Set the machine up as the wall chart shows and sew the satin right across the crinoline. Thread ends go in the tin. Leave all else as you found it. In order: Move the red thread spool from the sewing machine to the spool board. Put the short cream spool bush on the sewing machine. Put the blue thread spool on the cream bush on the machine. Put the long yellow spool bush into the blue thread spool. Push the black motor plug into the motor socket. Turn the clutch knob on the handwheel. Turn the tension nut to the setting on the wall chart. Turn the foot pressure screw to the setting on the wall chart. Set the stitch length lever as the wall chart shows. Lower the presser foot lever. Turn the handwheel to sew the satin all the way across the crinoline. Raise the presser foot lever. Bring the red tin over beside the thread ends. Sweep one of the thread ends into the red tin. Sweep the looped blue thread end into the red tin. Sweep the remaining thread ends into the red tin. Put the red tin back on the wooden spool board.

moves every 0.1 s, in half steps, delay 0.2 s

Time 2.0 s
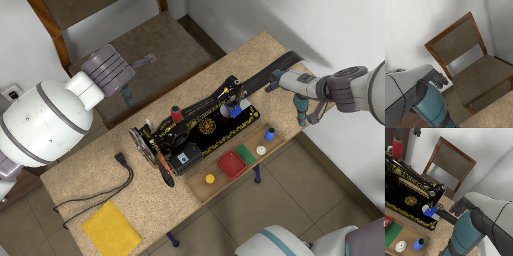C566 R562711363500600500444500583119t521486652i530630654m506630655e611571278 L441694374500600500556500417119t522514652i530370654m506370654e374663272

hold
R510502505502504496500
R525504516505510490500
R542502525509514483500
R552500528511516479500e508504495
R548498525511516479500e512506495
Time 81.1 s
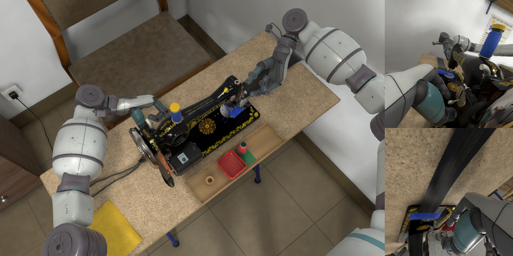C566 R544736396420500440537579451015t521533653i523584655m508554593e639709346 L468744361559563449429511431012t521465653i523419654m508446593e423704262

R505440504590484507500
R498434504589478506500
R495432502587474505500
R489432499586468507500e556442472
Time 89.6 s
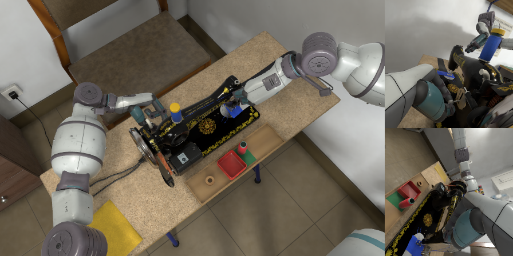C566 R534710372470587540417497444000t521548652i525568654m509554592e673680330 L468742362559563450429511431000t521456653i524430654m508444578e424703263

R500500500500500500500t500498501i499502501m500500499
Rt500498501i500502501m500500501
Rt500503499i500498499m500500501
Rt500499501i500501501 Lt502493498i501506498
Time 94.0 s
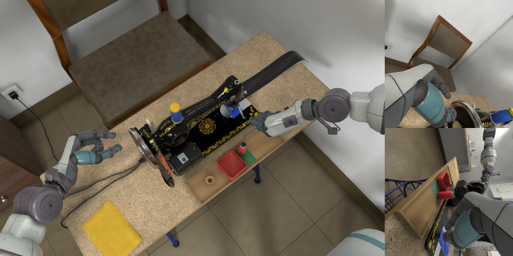C566 R548741368458570557418497443000t521546653i525570655m509555592e686657316 L437711334583538541551478417013t521466653i523418654m509446593e385670178

L524494469495486497500e502496472
L524496469495486497500
R500500500 L517498475496488498500
L511498487498492499500
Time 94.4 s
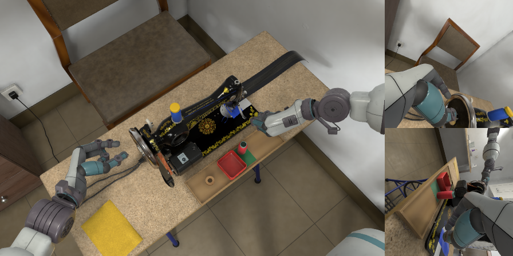C566 R548741368458570557418497443000t521546653i525570655m509555592e686657316 L442710328579538549560473425013t521466653i523418654m509446593e385663172

hold
L502500501
hold
hold
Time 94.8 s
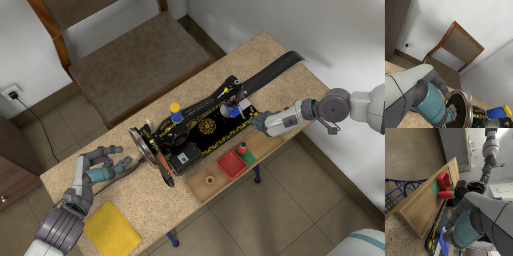C566 R548741368458571557418498443000t521546653i525570655m509555592e686657316 L444709324576538554565471429013t521466653i523418654m509446593e386667168

Lt501499500i500499501
Lt522491500i499484502m500500506
Lt551469489i501450496m498482543
Lt561447470i505426480m495426561
Lt542431451i514425465m498373528
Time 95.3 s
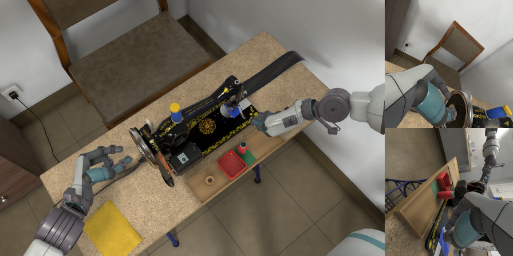C566 R548741368458571557418498443000t521546653i525570655m509555592e686657316 L444710324576538553564471429013t526464653i523415656m509446594e386666168

Lt506434446i511454470m500388495
Lt486456465i509479482m502439475
Lt493483484i503495495m501485489
Lt495500502i497514514m500510507
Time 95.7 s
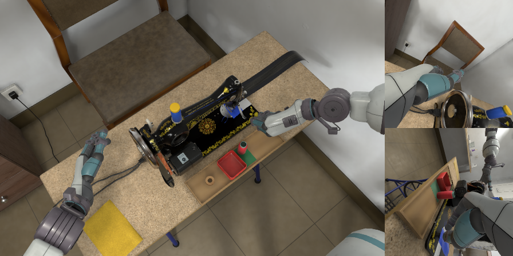C566 R548741368458571557418498443000t521546653i525570655m509555592e686657316 L444710324576538553564471429043t590394608i534330627m505331644e386666168

Lt495519513i489552533m499556523
Lt482537517i490591534m500610500
Lt468551508i494595517m502611454
Lt462552497i499562501m503568443
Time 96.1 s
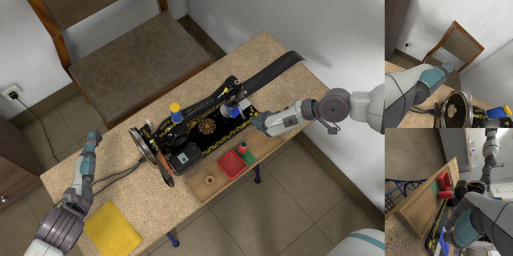C566 R548741368458571557418498443000t521546653i525570655m509555592e686657316 L444710324576538553564471429028t578377595i534332630m506324638e386666168

Lt472536492i500526496m502521462
Lt485517495i500506499m501503489
Lt494504496i500504499m500501493
L505500504t496503497i501506499m500500495
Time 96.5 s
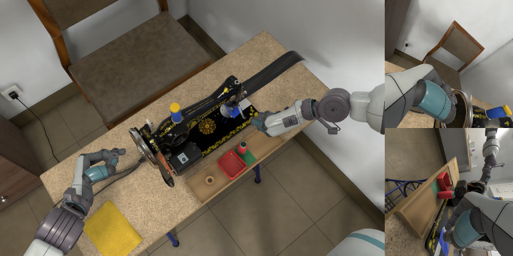C566 R548741368458571557418498443000t521546653i525570655m509555592e686657316 L444710324576538553564471429000t538439606i525433655m508445600e386666168

L525500517
L541500529i500502499
L537500529i500502499
L525500521
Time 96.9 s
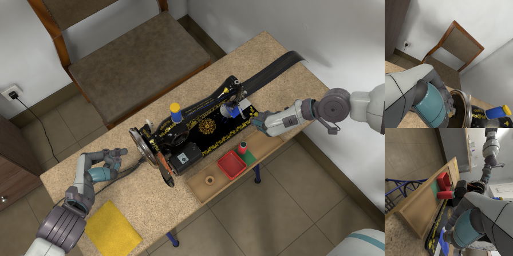C566 R548741368458570557418498443000t521546653i525570655m509555592e686657316 L447710326576538553564471429000t530445600i526438654m508446593e385667170

L520500514e499502524
L509504518
L485526544i500498501
L467554566
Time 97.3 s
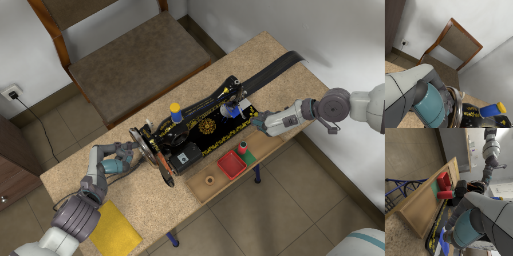C566 R548741368458571557418498443000t521546653i525570655m509555592e686657316 L453710331576538553564471429000t530446600i526441653m508446593e385670177

L477590551i499497501e502538546
L505604516i499496501
L539592470i499495502
L564560438
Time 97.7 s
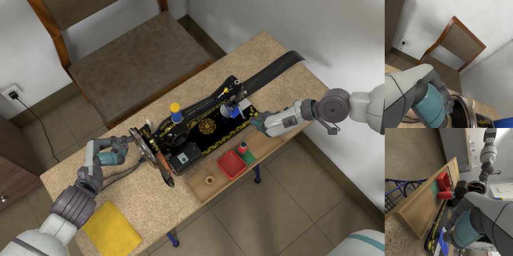C566 R548741368458571557418498443000t521546653i525570655m509555592e686657316 L446721339576538553564471429000t530447600i526443653m508446593e385673185

L575508425i499496501e507540445
L571456432
L549414464i500499500
L522394500i500501500
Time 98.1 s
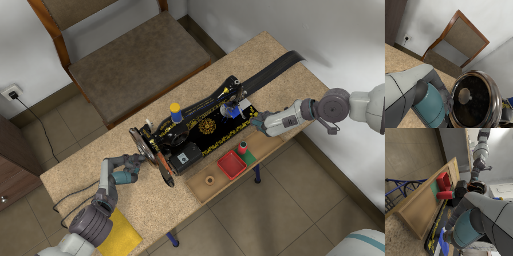C566 R548741368458571557418498443000t521546653i525570655m509555592e686657316 L455733328575538554565471430000t530446600i525437655m508446593e387686176

L490406544i500502500e490434533
L465438576i500503499
L453490591i501503499
L458540582i501505499
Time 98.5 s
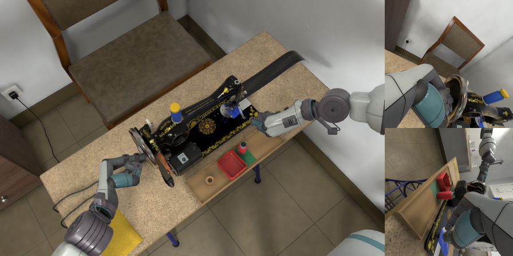C566 R548741367458570557418498443000t521546653i525570655m509555592e686657316 L457714325575538555566471430000t530446600i525435655m508446593e386677174

L479580552e503534548
L508600515e506558521
L541592471500500500500i500498501
L566560439
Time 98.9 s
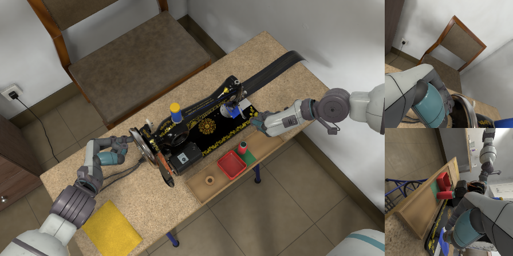C566 R548741368458571557418498443000t521546653i525570655m509555592e686657316 L446720339576538553564471429000t530446600i527445652m508446593e385676184

L576506423i499497501
L572458431i499496501e503502453
L547414463
L521394499i500498501
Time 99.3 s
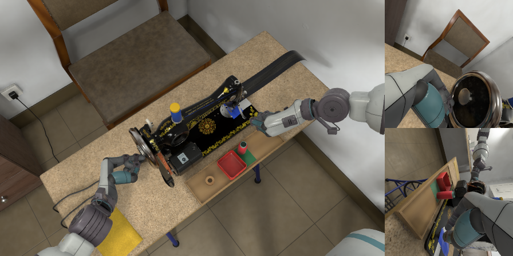C566 R548741368458571557418498443000t521546653i525570655m509555592e686657316 L455733328575538554565471430000t530446600i526440654m508446593e387689175

L488408543
L463438575e492452556
L454490589i500499500e495470569
L459538583i500501500e499500566
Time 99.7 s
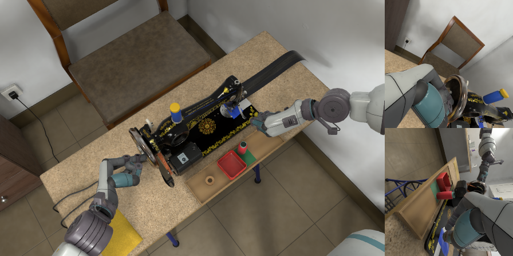C566 R548741368458570557418498443000t521546653i525570655m509555592e686657316 L457714325575538554565471430000t530446600i526439654m508446593e386680173

L481580553e504538546
L506600514e508564520
L541594471e510574485
L566562439i499496502
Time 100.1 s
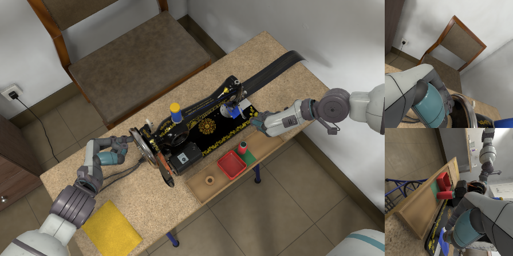C566 R548741368458571557418498443000t521546653i525570655m509555592e686657316 L446720339576538553564471429000t530446600i526444652m508446593e385678184

L575506425i499496502
L571456432i499496501
L549414464i500499500e495466478
L522396500i500499500e490442506
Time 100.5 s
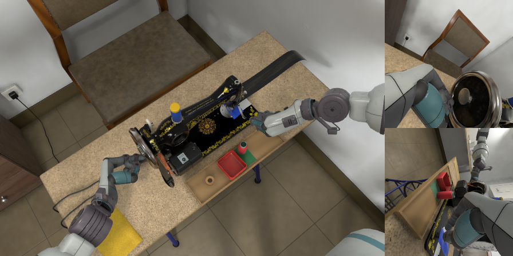C566 R548741368458571557418498443000t521546653i525570655m509555592e686657316 L453733330575538554565471430000t530446600i526440654m508446593e387690175

L490406544i500499500
L465438576i500502500
L454490589i500503500e496478567
L459538583e500504564
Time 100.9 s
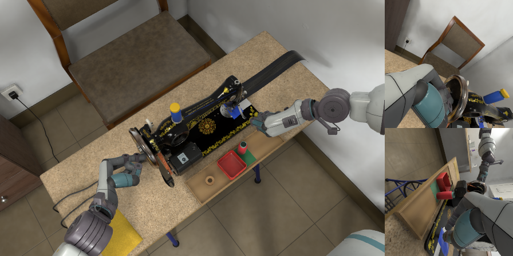C566 R548741368458570557418498443000t521546653i525570655m509555592e686657316 L456714325575538554566471430000t530446600i525436655m508446593e386681173

L481580553i500503499e504536546
L508600515e508560520
L541592471i500497501
L563560440
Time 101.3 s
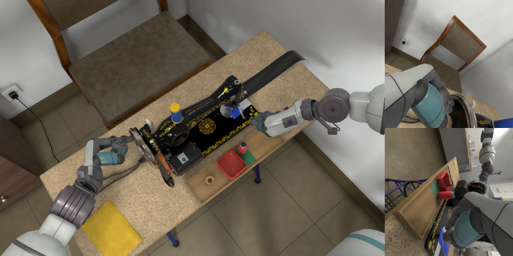C566 R548741368458571557418498443000t521546653i525570655m509555592e686657316 L446720339576538553564471429000t530446600i526443653m508446593e386680183

L575510425i500497501
L571456432e502498454
L550412462e494462479
L521394499e489444504
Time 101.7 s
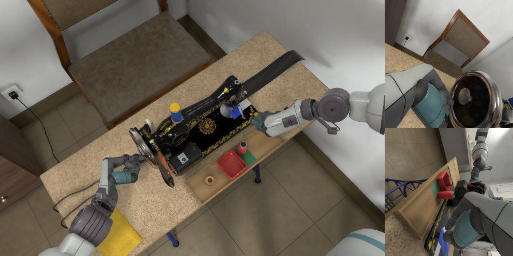C566 R548741368458571557418498443000t521546653i525570655m509555592e686657316 L455733328575538554565471430000t530446600i526439654m508446593e388692174

L488408543i500501499
L463438575i500502499
L454490589
L458540582i500499500e500506564
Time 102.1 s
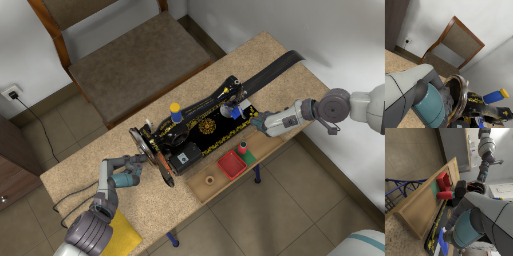C566 R548741368458570557418498443000t521546653i525570655m509555592e686657316 L457714325575538554566471430000t530446600i526440654m508446593e386683173

L479580552i499498501e505532545
L505600516e509556518
L541592471e512570481
L560566447i499495502e511562463
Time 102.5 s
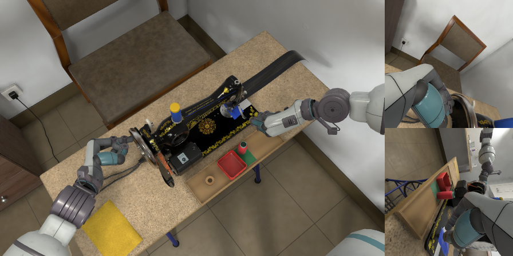C566 R548741368458571557418498443000t521546653i525570655m509555592e686657316 L446720339576538553564471429000t529447600i526443653m508446593e386683183

L547532463i499496501e509538478
L527512491i499495501e504516497
Li499495502e501506507
Li499495502
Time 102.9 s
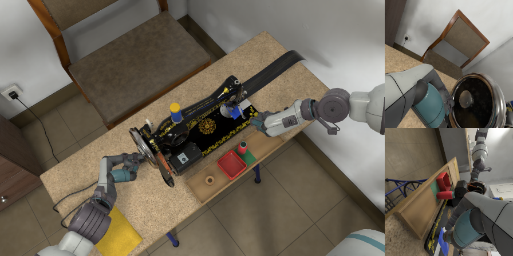C566 R548741368458570557418498443000t521546653i525570655m509555592e686657316 L452734331575537554565471430000t530446600i526443653m508446593e388693177

L521502499
L545480468i499493502
L561452448
L549414464i500499500
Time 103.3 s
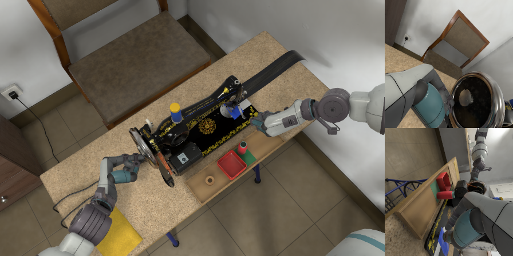C566 R548741368458571557418498443000t521546653i525570655m509555592e686657316 L453734330575537554565471430000t530446600i526441653m508446593e388693176

L521392497e490446506
L489406541i500499500e489444537
L463440575i500499500e490456557
L454492589i500499501
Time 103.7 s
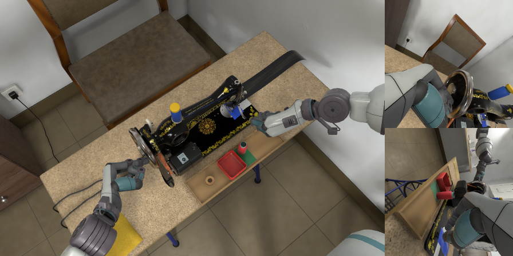C566 R548741368458570557418498443000t521546653i525570655m509555592e686657316 L459719322575538555566471430000t530446600i525437654m508446593e387688171

L457538583
L481580553i500498500
L508600515i499495502e510554516
L542594469e512560484
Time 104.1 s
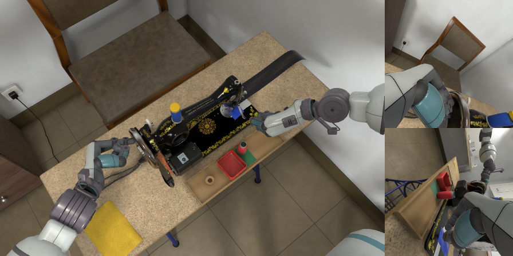C566 R548741368458571557418498443000t521546653i525570655m509555592e686657316 L447716338576538553564470429000t530446600i526444652m508446593e386683181

L566560439i498493503e512556457
L576508426i499493502e509534449
L571458432
L549416464
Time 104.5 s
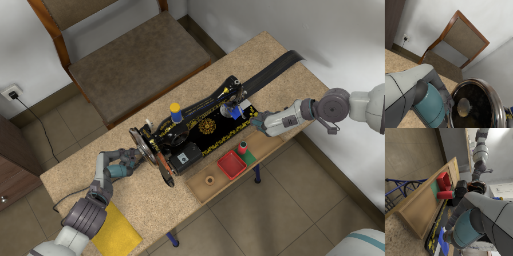C566 R548741368458571557418498443000t521546653i525570655m509555592e686657316 L451733332576538554565471429000t530446600i526442653m508446593e388693177

L521396499i500499500
L488406543e487448536
L463438575i500498501e489456559
L454490589e494482566
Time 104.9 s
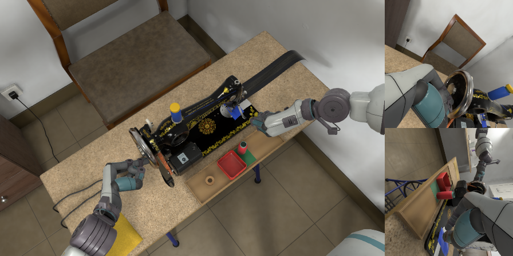C566 R548741368458570557418498443000t521546653i525570655m509555592e686657316 L459719322575538555566471430000t530446600i525438654m508446593e388690170

L459538583i500499500e500510563
L481580553i500499500e506536543
L508600515e510556516
L541594471e513564482
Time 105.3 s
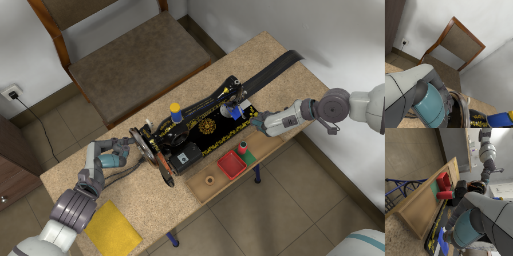C566 R548741368458571557418498443000t521546653i525570655m509555592e686657316 L448716337576538553564470429000t530446600i526441653m508446593e386685181

L563560440e514556458
L574508427i499495502e509530449
L572456431
L550412462
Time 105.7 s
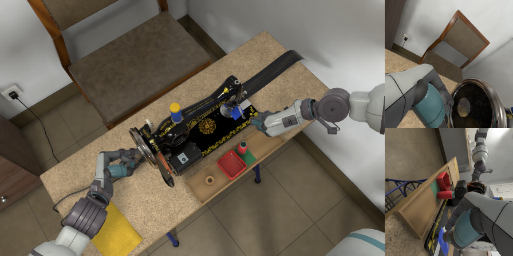C566 R548741368458571557418498443000t521546653i525570655m509555592e686657316 L451733332575538554565471430000t529447600i526441653m508446593e388695177

L521394499i500501500
L488408543i500502499e486446538
L465438576i500503499
L456490590
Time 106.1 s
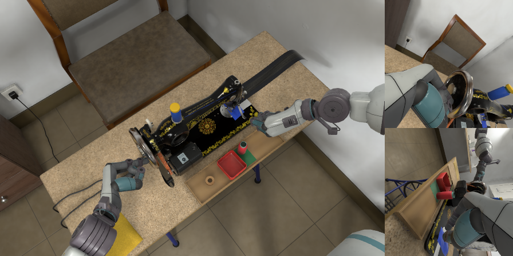C566 R548741368458570557418498443000t521546653i525570655m509555592e686657316 L459719322575538555566471431000t530446600i525436655m508446593e388691170

L459538583i500502499
L481580553e507536541
L508600515e510548516
L541592471i499493503
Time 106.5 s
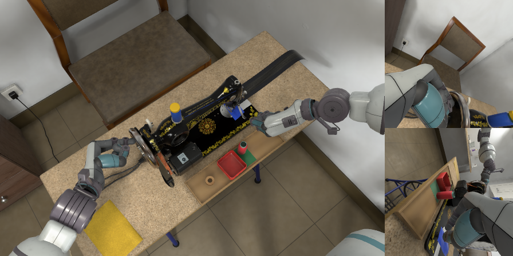C566 R548741368458571557418498443000t521546653i525570655m509555592e686657316 L447716337576538553564470429000t530446600i527445652m508446593e387687181

L566562439i498492503
L576508426
L572458431i499494502e502498454
L550414462e494464481
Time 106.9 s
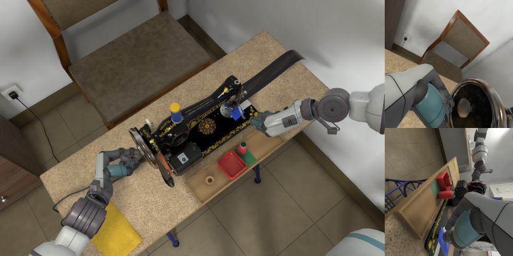C566 R548741368458571557418498443000t521546653i525570655m509555592e686657316 L451733332576537554565471429000t530445600i527444652m508446593e389697176

L521394502e488450510
L490408544i500502500
L467438577
L456490590i499496501
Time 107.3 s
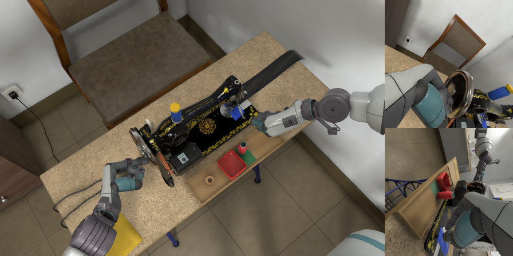C566 R548741368458570557418498443000t521546653i525570655m509555592e686657316 L458719322575538555566471430000t530445600i525438654m508446593e388692170

L459538583i500501499e500510563
L481580553i500501499e505530540
L508600515i499495502e511550514
L542596469
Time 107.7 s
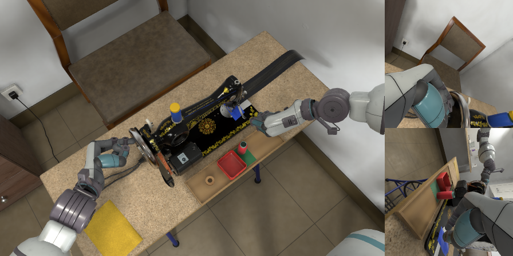C566 R548741368458571557418498443000t521546653i525570655m509555592e686657316 L447716337576538553564470429000t530445600i526444652m508446593e387689181

L566560439i499494502
L576508426i499496501
L571458432e501496456
L550414462i500502499e493464483
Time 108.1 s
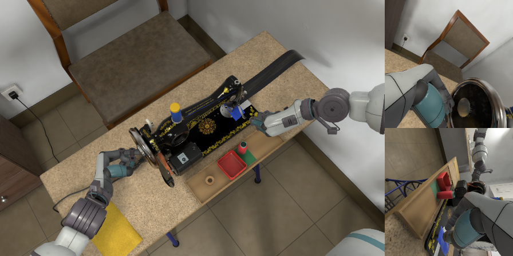C566 R548741368458571557418498443000t521546653i525570655m509555592e686657316 L451733332576537554565471429000t530445600i527444652m508446593e389698176

L522392500i501505498e488452512
L490406544i500499501e487456540
L465440576i501505498e490468562
L454492589i500502500e496494567
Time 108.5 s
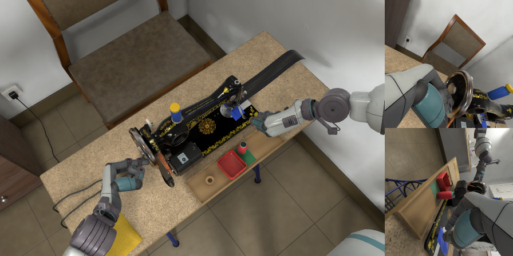C566 R548741368458570557418498443000t521546653i525570655m509555592e686657316 L459718322575538555566471430000t530445600i526442652m508446593e388693169

L459540583i501504498e502518563
L482582551i500502499e507536539
L507604512e512550512
L540594468
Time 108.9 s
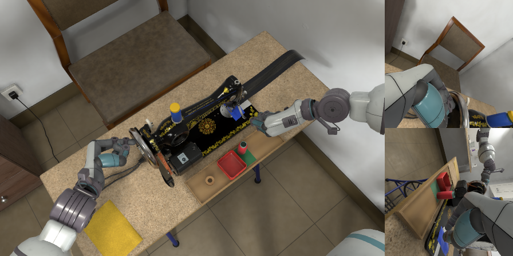C566 R548741368458571557418498443000t521546653i525570655m509555592e686657316 L448715338576538553564471429000t530446600i528452648m508446593e387690181

L557568443
L546534460
L523512489
hold
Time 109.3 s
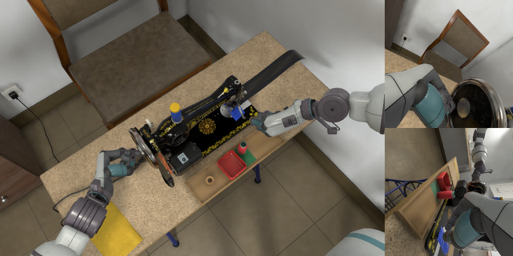C566 R548741368458571557418498443000t521546653i525570655m509555592e686657316 L451733333576537553564471429000t530446600i528454647m508446593e390700177

hold
L536478471i499495503
L558448441e498484463
L551414456
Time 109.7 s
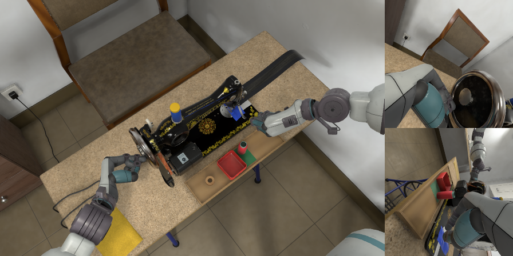C566 R548741368458571557418498443000t521546653i525570655m509555592e686657316 L453735331576537554564471429000t530446600i529455646m508446593e390701175

L524396492
L490406538i500502499
L467436573e488464561
L452486588e493484568
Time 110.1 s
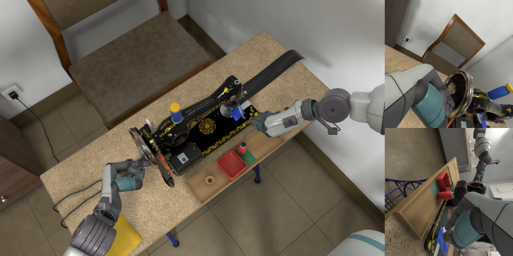C566 R548741368458570557418498443000t521546653i525570655m509555592e686657316 L459722322575538554565471430000t530446600i527449650m508446593e389695169

L455536583e502514563
L476580553e507536539
L501606516e512550512
L536598473i499495503e514556480
